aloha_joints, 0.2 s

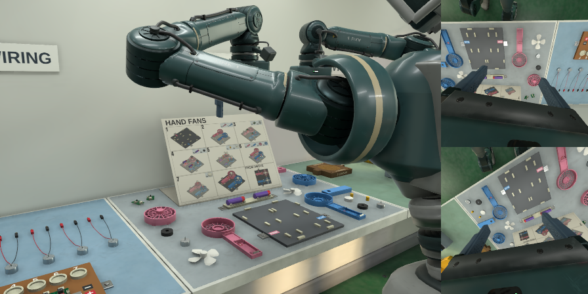R joints 113 10 -87 86 -68 98 -102, 415 23 320, 0 0 -100, 0 100 0, 110. L joints 123 64 -92 120 117 -106 60, 339 260 328, 1 0 -100, 1 100 0, 110. Torso joints 384. Base. Camera -420 592 417, 92 -33 -21, -34 -94 1
[2.153, 1.112, -1.606, 2.099, 2.041, -1.850, 1.044, 1.00, 1.964, 0.172, -1.523, 1.493, -1.191, 1.710, -1.784, 1.00, 0.384, 0.000, 0.000, 0.000]

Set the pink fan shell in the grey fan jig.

[2.153, 1.111, -1.605, 2.099, 2.041, -1.850, 1.045, 1.00, 1.964, 0.173, -1.523, 1.494, -1.191, 1.709, -1.784, 1.00, 0.384, 0.011, 0.030, -0.008]
